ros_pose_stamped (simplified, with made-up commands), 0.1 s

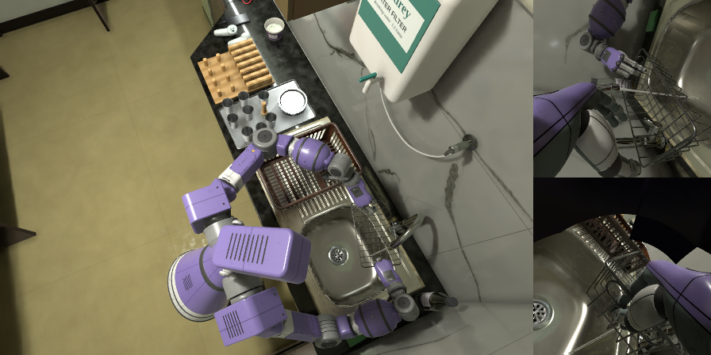R 570 -215 952, 25 27 -93, -3 96 27, 0, tips 19 48 122, 24 54 127, 5 40 120, -10 44 55. L 617 22 1077, 62 -13 -78, 16 99 -4, 59, tips 15 -10 124, 24 -84 126, 6 -84 125, -10 -40 66. Base. Camera 137 -168 2293, 12 33 -94, 92 -39 -2
right_pose: {position: {x: 0.5697, y: -0.2146, z: 0.9521}, orientation: {x: 0.002, y: 0.982, z: 0.137, w: 0.128}}
right_gripper: {position: 0.0000}
right_thumb: {thumb_x: 0.0194, thumb_y: 0.0478, thumb_z: 0.1222}
right_index: {index_x: 0.0243, index_y: 0.0539, index_z: 0.1267}
right_middle: {middle_x: 0.0050, middle_y: 0.0403, middle_z: 0.1202}
right_ring: {ring_x: -0.0102, ring_y: 0.0438, ring_z: 0.0554}
left_pose: {position: {x: 0.6175, y: 0.0221, z: 1.0767}, orientation: {x: 0.070, y: 0.939, z: -0.044, w: 0.332}}
left_gripper: {position: 0.0590}
left_thumb: {thumb_x: 0.0152, thumb_y: -0.0099, thumb_z: 0.1242}
left_index: {index_x: 0.0241, index_y: -0.0839, index_z: 0.1258}
left_middle: {middle_x: 0.0059, middle_y: -0.0839, middle_z: 0.1255}
left_ring: {ring_x: -0.0103, ring_y: -0.0405, ring_z: 0.0657}
base: {forward: 0.0000, left: 0.0000, turn_left: 0.000}

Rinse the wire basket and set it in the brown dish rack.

right_pose: {position: {x: 0.5289, y: -0.2007, z: 0.9480}, orientation: {x: 0.041, y: 0.982, z: 0.145, w: 0.111}}
right_thumb: {thumb_x: 0.0191, thumb_y: 0.0737, thumb_z: 0.1077}
right_index: {index_x: 0.0175, index_y: 0.0280, index_z: 0.1138}
right_middle: {middle_x: 0.0050, middle_y: 0.0382, middle_z: 0.1182}
right_ring: {ring_x: -0.0100, ring_y: 0.0426, ring_z: 0.0558}
left_pose: {position: {x: 0.6174, y: 0.0223, z: 1.0765}, orientation: {x: 0.070, y: 0.939, z: -0.043, w: 0.332}}
left_gripper: {position: 0.0594}
left_thumb: {thumb_x: 0.0153, thumb_y: -0.0095, thumb_z: 0.1242}
left_index: {index_x: 0.0241, index_y: -0.0842, index_z: 0.1258}
left_middle: {middle_x: 0.0059, middle_y: -0.0842, middle_z: 0.1255}
left_ring: {ring_x: -0.0104, ring_y: -0.0408, ring_z: 0.0657}
